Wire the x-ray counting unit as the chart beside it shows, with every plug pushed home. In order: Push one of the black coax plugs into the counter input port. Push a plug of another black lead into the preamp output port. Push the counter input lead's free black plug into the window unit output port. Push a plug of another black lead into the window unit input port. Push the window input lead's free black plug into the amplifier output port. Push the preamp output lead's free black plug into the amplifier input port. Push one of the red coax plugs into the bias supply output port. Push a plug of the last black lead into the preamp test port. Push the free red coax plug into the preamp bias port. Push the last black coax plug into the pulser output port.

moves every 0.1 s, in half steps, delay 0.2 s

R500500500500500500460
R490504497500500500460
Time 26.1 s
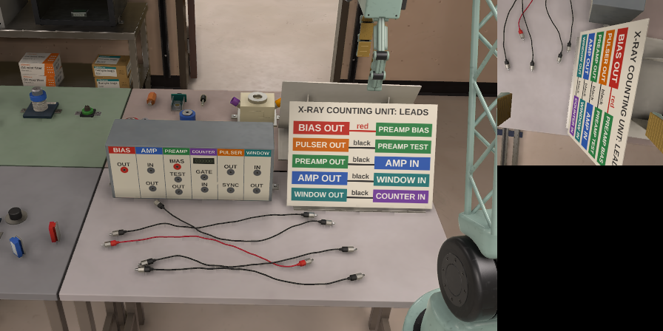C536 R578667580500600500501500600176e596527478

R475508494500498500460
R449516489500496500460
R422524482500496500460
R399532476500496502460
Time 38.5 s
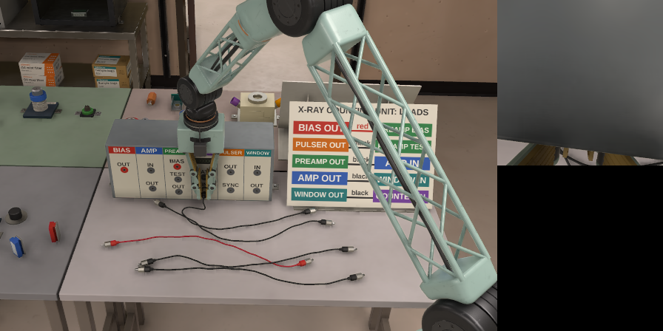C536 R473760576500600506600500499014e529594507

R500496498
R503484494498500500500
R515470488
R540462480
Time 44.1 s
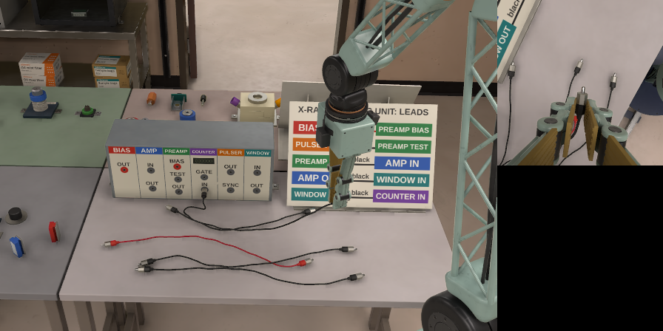C536 R560719520503600503534502406013e594548445

hold
hold
hold
hold
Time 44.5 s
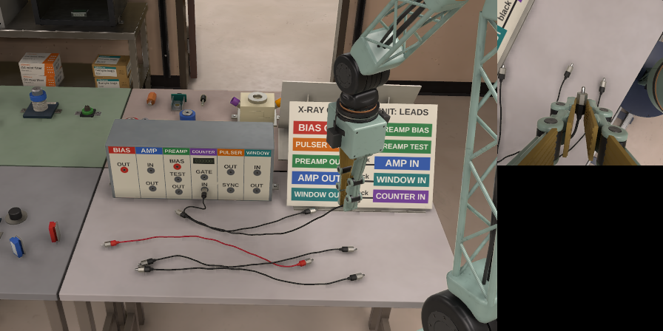C536 R563719519505600501535500406013e594548445

hold
hold
hold
R492490503
R479482508
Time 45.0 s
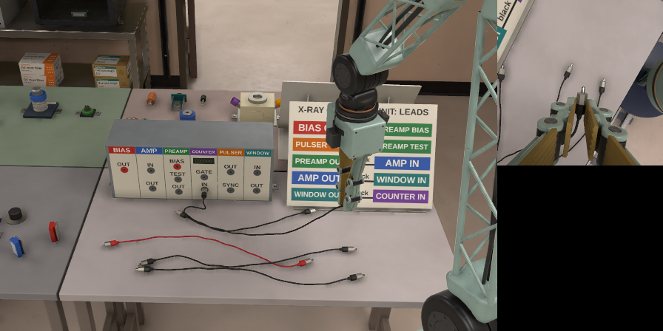C536 R563719519505600501535500406013e594548445

R448486521500498500500
R415500535500494500500
R394514543498484500500
R386524546500476502500
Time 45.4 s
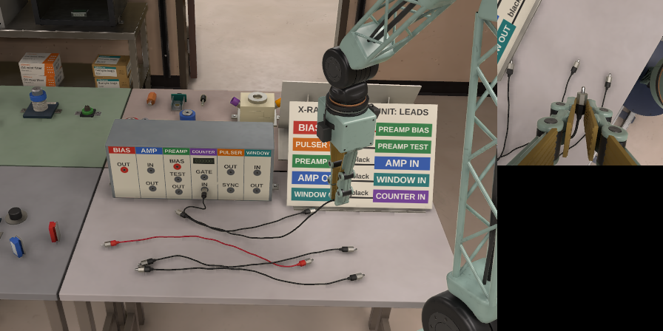C536 R556717522505600502535500406013e592548445

R384532546501466506500
R384534546501460508500
R386536548501456506500
R386540548501456506500
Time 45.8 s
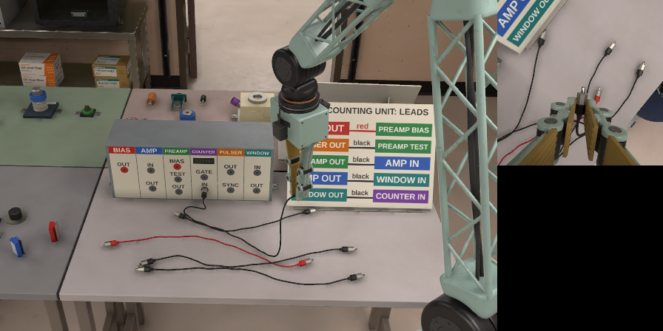C536 R532722531507600502553498415013e577553460

R386542548503456506500
R388544545503456506500
R388544545503456506500
R388546547501454506500
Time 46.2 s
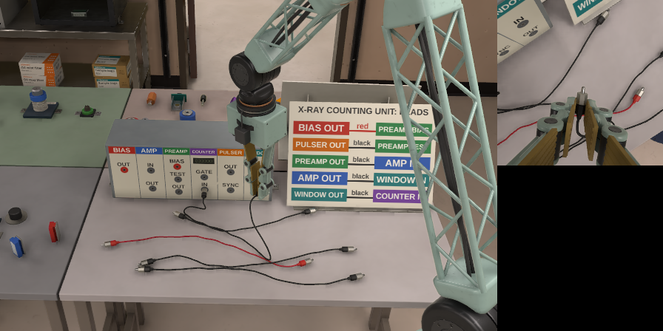C536 R506731543506600503579497439013e556564476

R390548547501454506500
R392550549503456506500
R393552551503456508500
R395556551503458506500
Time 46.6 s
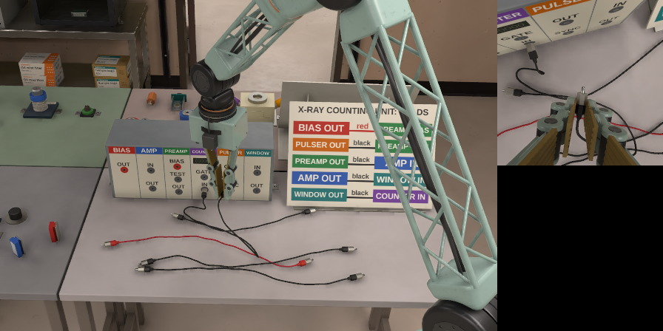C536 R483741553504600503595497468013e540576488

R401560552503462506500
R409560551503470506500
R429556549503480506500
R448552543503490506500
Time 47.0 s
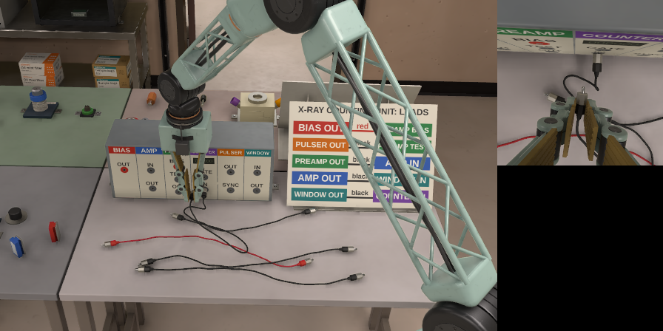C536 R464751562503600503600497492013e528588496

R471538533
R488526523505498506500
R499510512
R503504506
